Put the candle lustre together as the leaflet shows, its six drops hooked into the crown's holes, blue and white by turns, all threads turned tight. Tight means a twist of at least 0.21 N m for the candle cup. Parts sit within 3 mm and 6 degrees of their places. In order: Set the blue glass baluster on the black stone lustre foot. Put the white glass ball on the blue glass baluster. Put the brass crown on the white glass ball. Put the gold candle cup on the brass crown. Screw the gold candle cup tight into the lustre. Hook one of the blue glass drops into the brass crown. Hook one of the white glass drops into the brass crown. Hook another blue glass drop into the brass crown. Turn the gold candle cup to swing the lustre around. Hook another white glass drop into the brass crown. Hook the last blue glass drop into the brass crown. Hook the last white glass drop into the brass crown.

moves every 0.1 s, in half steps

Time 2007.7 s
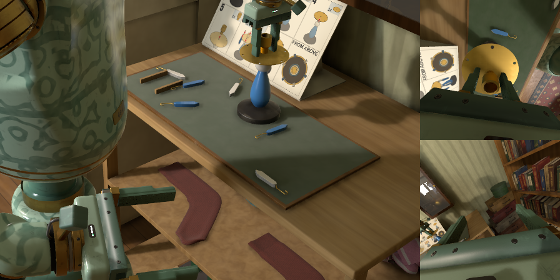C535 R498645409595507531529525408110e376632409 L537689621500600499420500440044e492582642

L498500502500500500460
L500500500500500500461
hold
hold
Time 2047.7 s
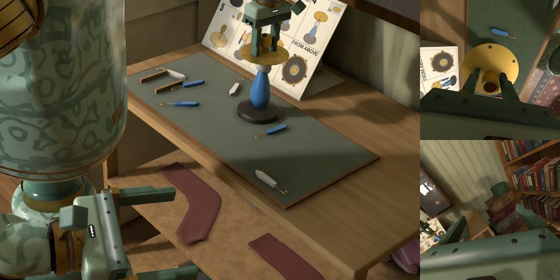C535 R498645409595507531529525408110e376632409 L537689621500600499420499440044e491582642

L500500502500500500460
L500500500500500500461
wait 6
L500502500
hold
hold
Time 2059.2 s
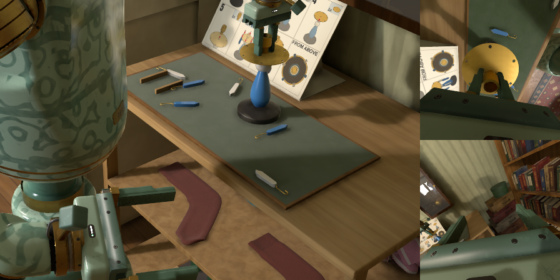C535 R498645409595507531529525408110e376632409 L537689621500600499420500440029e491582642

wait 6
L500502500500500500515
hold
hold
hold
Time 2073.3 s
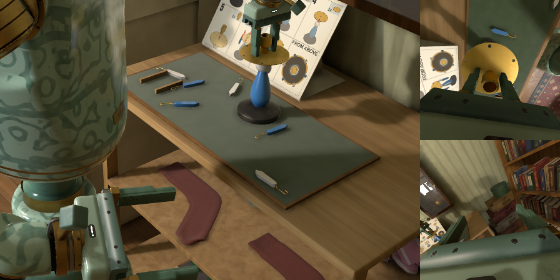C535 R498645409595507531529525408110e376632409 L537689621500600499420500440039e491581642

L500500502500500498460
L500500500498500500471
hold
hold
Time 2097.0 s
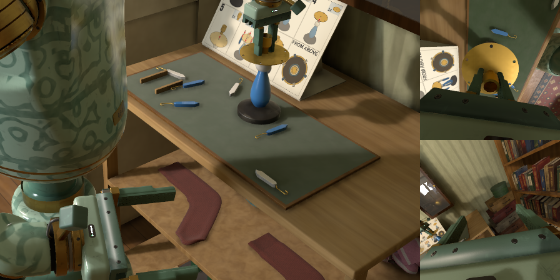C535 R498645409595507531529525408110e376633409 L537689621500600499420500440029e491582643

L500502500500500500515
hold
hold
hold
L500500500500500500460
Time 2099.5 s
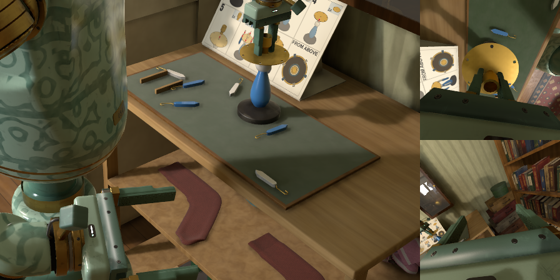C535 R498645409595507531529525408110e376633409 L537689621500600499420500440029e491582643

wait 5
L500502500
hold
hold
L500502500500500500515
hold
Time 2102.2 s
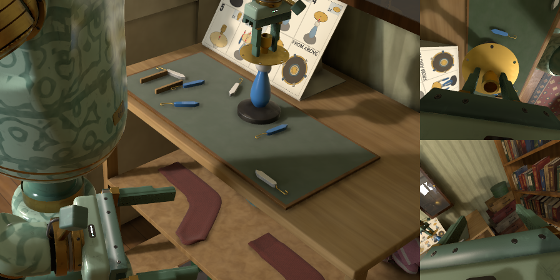C535 R498645409595507531529525408110e376633409 L537689621500600499420500440044e491582642

hold
L498500500500500500460
L498500500500500500460
L500502500500500500468
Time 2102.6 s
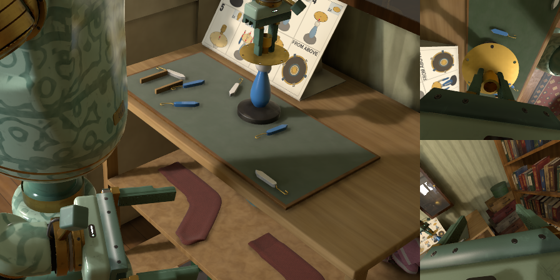C535 R498645409595507531529525408110e376633409 L537689621500600499420500440029e491582642

hold
hold
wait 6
L500502500500500500515
hold
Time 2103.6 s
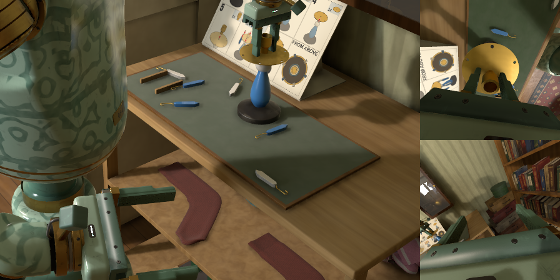C535 R498645409595507531529525408110e376633409 L537689621500600499420500440044e491582642

L500500500
hold
L500500502500500498460
L500500502500500498460
L500500500500500500460
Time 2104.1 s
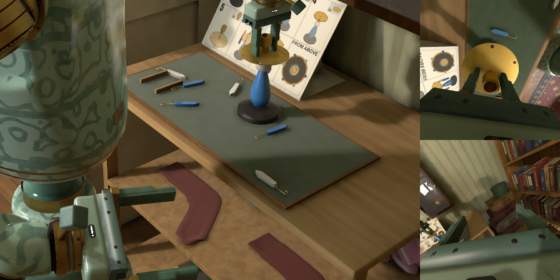C535 R498645409595507531529525408110e376633409 L537689621501600499420500440044e491582643

hold
hold
L500500500500500500470
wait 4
L500502500
hold
hold
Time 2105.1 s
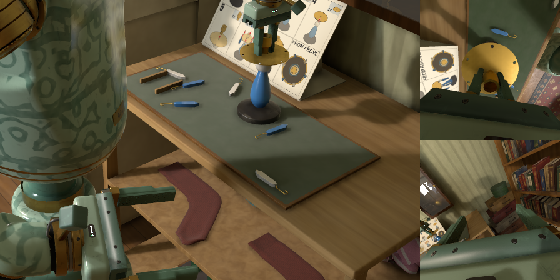C535 R498645409595507531529525408110e376633409 L537689621500600499420500440029e491582642

hold
L500502500498500500515
hold
L500500500
hold
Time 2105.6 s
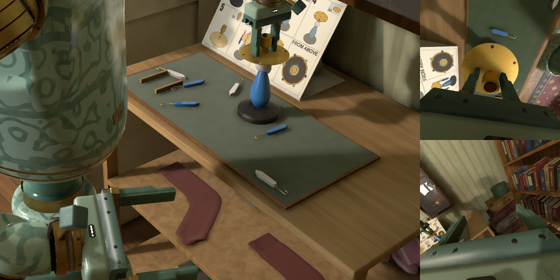C535 R498645409595507531529525408110e376633409 L537689621500600499420499440044e491582643

L500500500500500500460
L500500500500500500460
L498500500500500500468
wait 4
L500502500
hold
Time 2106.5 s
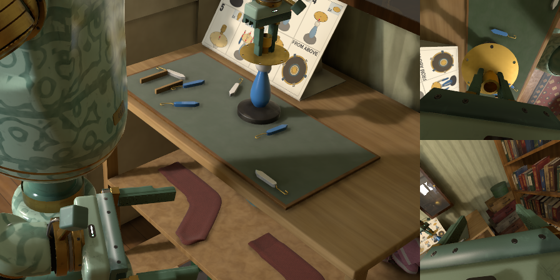C535 R498645409595507531529525408110e376633409 L537689621500600499420499440029e491582643

hold
hold
L498502502500500500515
hold
L500500500
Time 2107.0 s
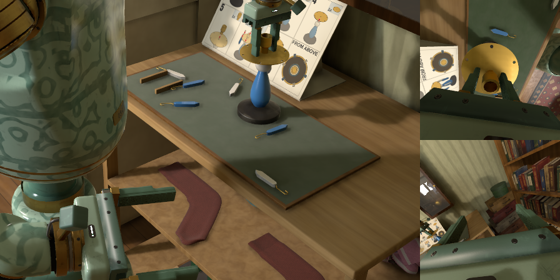C535 R498645409595507531529525408110e376633409 L537689621500600499420499440044e491582643

hold
L500500500500500500460
L500500500500500500460
L500500500500500500461
hold
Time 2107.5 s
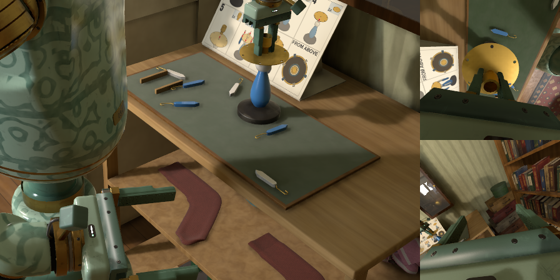C535 R498645409595507531529525408110e376633409 L537689621500600499420499440029e491582643

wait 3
L500502500
hold
hold
L500502500500500500515
hold
L500500500
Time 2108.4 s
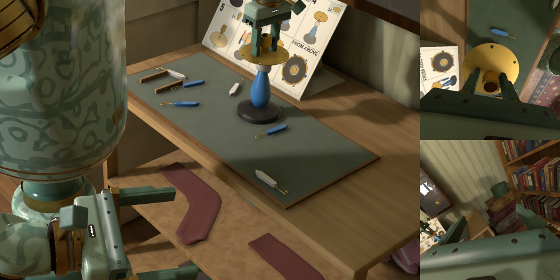C535 R498645409595507531529525408110e376633409 L537689621500600499420500440044e491582642

hold
L500500500500500500460
L500500500500500500460
L500500500500500500460
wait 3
L498500500500500500490
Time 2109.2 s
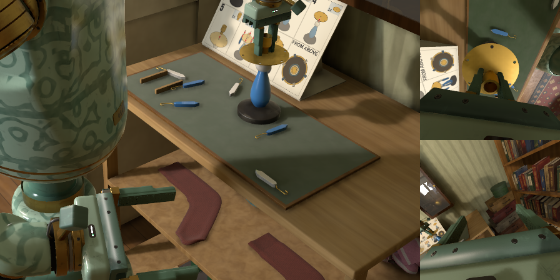C535 R498645409595507531529525408110e376633409 L537689621500600499420500440029e491582642

L500500500500500500490
L500500500500500500490
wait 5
L498502500
hold
hold
L500502500500500500515
hold
hold
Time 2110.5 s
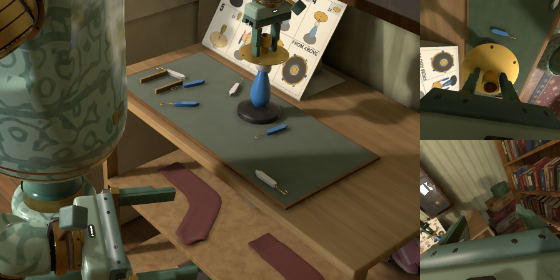C535 R498645409595507531529525408110e376633409 L537689621500600499420500440044e491582642

L498500502
L498500502500500500460
L498500500500500500460
L500500500500500500468
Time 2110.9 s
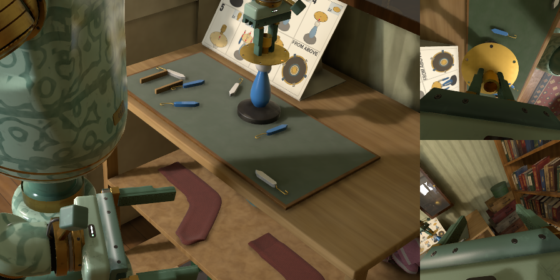C535 R498645409595507531529525408110e376633409 L537689621500600499420500440029e491582642

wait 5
L500502500
hold
hold
L500502500500500500515
hold
L500500500
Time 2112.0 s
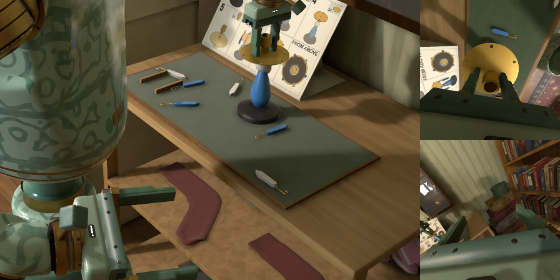C535 R498645409595507531529525408110e376633409 L537689621500600499420500440044e491582642

hold
L500500500498500500460
L500500500500500500460
L498500500500500500461
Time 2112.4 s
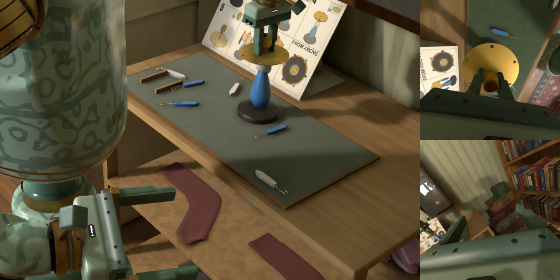C535 R498645409595507531529525408110e376633409 L537689621500600499420500440029e491582642

hold
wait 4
L500502500
hold
hold
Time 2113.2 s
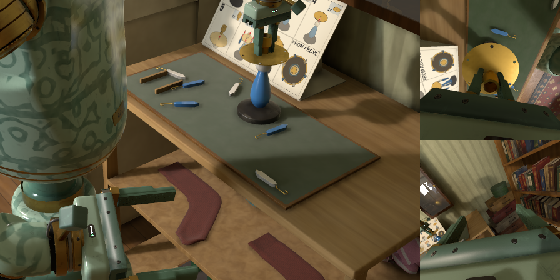C535 R498645409595507531529525408110e376633409 L537689621500600499420499440029e491582642

L500502500500500500515
hold
hold
hold
L500500500500500500460
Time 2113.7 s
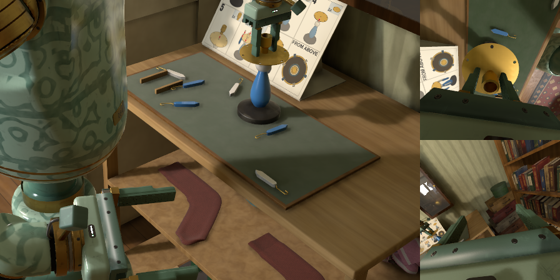C535 R498645409595507531529525408110e376633409 L537689621500600499420500440044e491582642

L500500500500500500460
L500500500500500500468
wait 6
L500502500
hold
hold
L500502500500500500515
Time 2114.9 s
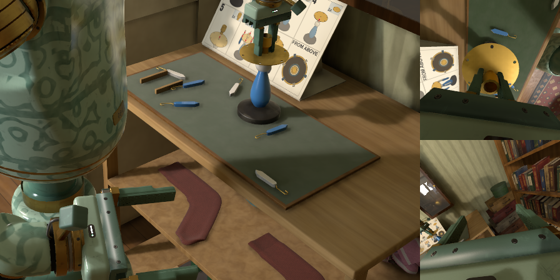C535 R498645409595507531529525408110e376633409 L537689621500600499420500440029e491582642

hold
hold
L498500502
L498500502498500500460
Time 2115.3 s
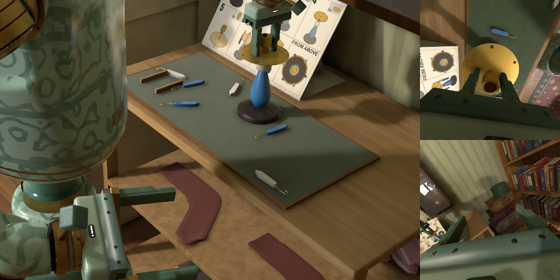C535 R498645409595507531529525408110e376633409 L537689621500600499420500440044e491582642

L500500500500500498460
L500500500500500498468
L500500500500500500500
hold
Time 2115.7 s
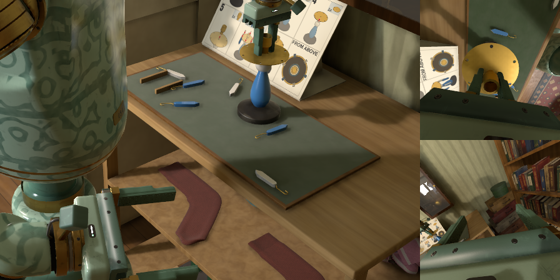C535 R498645409595507531529525408110e376633409 L537689621500600499420500440029e491582643

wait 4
L500502500
hold
hold
L500502500500500500515
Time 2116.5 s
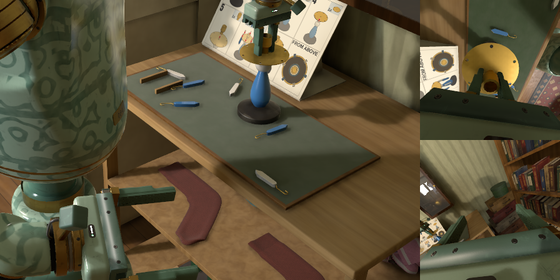C535 R498645409595507531529525408110e376633409 L537689621500600499420500440031e491582642

hold
hold
hold
L500500500500500500460
L500500500500500500460
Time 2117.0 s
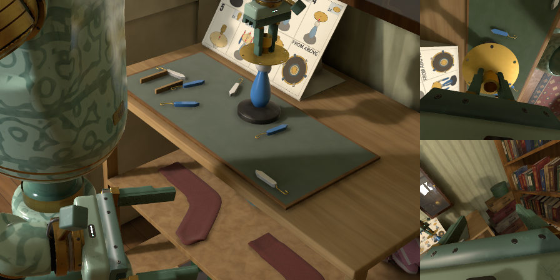C535 R498645409595507531529525408110e376633409 L537689621500600499420500440029e491582642

L500500500500500500471
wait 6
L500502500
hold
hold
L500502500500500500515
hold
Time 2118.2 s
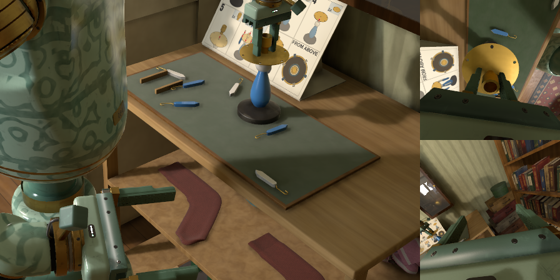C535 R498645409595507531529525408110e376633409 L537689621500600499420500440044e491582642

hold
L498500500
L498500500500500500460
L500500500500500500460
L500500500500500500460
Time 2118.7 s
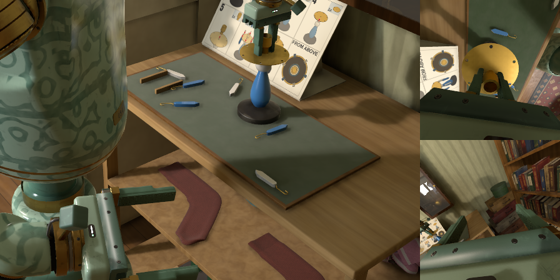C535 R498645409595507531529525408110e376633409 L537689621500600499420500440029e491582642

L500500500500500500490
L500500500500500500490
L500500500500500500490
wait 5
L500502500
hold
hold
L500502500500500500515
hold
hold
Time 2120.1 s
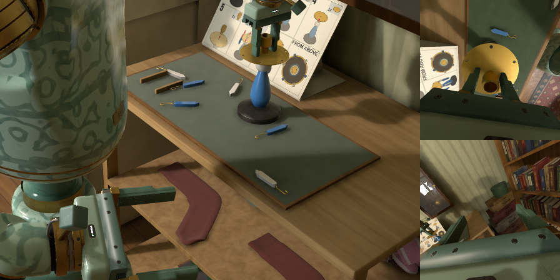C535 R498645409595507531529525408110e376633409 L537689621500600499420500440044e491582642

hold
L498500500500500500460
L498500500500500500460
L500500500498500500460
L500500500498500500490
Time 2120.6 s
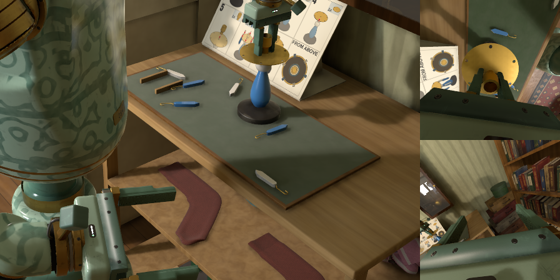C535 R498645409595507531529525408110e376633409 L537689621500600499420499440029e491582642

L500500500500500498490
L500500500500500500490
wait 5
L500502500
hold
hold
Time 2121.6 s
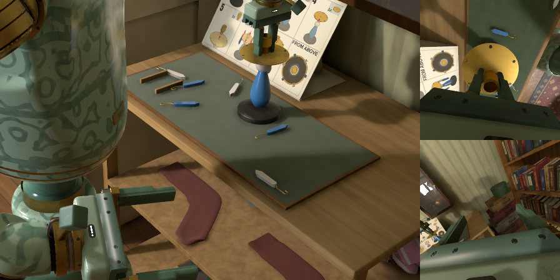C535 R498645409595507531529525408110e376633409 L537689621500600499420500440029e491582642

L500502500500500500515
hold
hold
L498500500
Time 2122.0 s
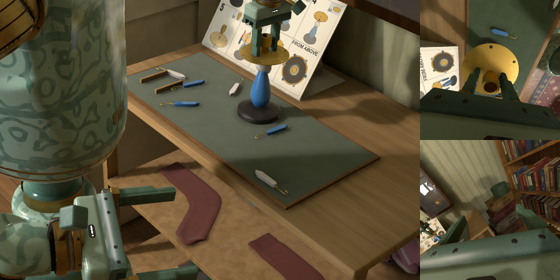C535 R498645409595507531529525408110e376633409 L537689621500600499420500440044e491582642

L498500500500500500460
L498500500500500500460
L500500500500500500470
hold
hold
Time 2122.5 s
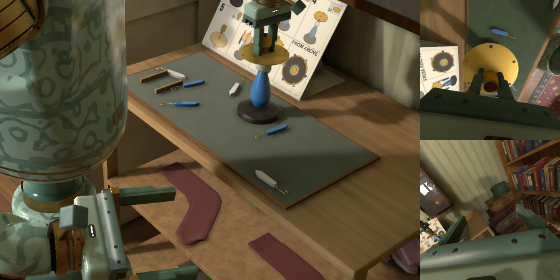C535 R498645409595507531529525408110e376633409 L537689621500600499420500440029e491582642

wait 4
L500502500
hold
hold
hold
L500502500500500500515
hold
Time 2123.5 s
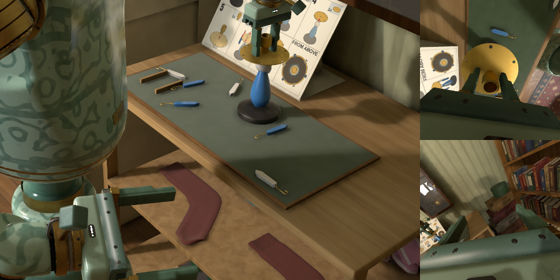C535 R498645409595507531529525408110e376633409 L537689621500600499420500440044e491582642

hold
L498500502
L498500502500500500460
L500500500500500500460
L500500500500500500460
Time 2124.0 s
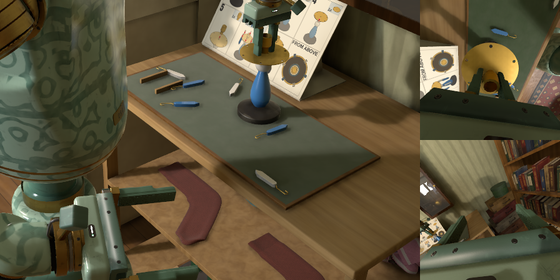C535 R498645409595507531529525408110e376633409 L537689621500600499420500440029e491582642

L500500500500500500490
L500500500500500500490
L500500500500500498490
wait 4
L500502500
L500502500500500500500
hold
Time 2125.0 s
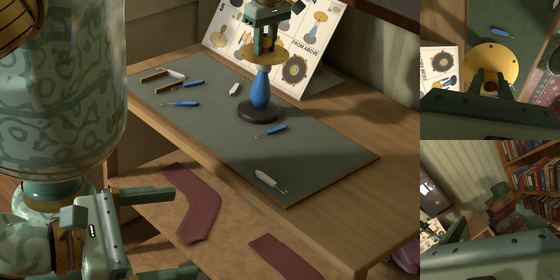C535 R498645409595507531529525408110e376633409 L537689621500600499420500440029e491582642

hold
L500502500500500500515
hold
L500500500
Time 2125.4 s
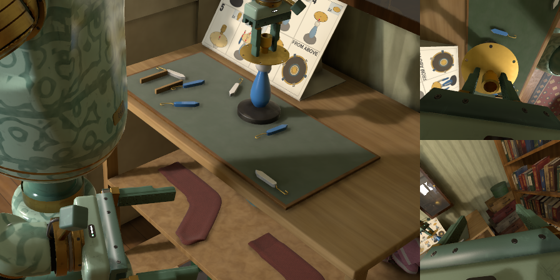C535 R498645409595507531529525408110e376633409 L537689621500600499420500440044e491582642

hold
L500500500500500500460
L500500500500500500460
L500500500500500500471
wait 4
L500502500
hold
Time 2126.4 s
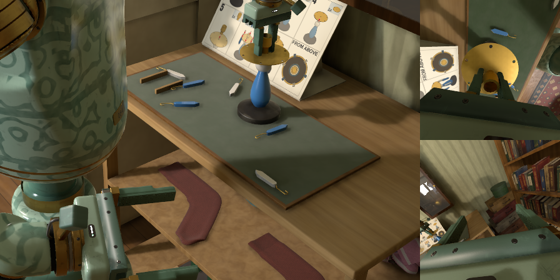C535 R498645409595507531529525408110e376633409 L537689621500600499420500440029e491582642

hold
L500502500500500500515
hold
hold
hold
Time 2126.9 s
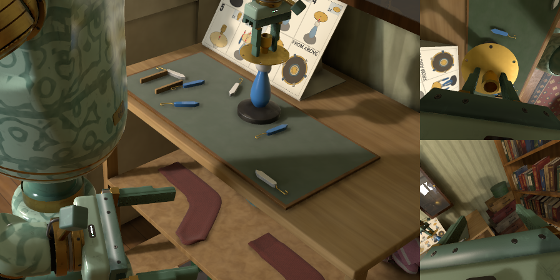C535 R498645409595507531529525408110e376633409 L537689621500600499420500440044e491582642

L500500500500500500460
L500500500500500500460
L498500500500500500465
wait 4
L500502500
hold
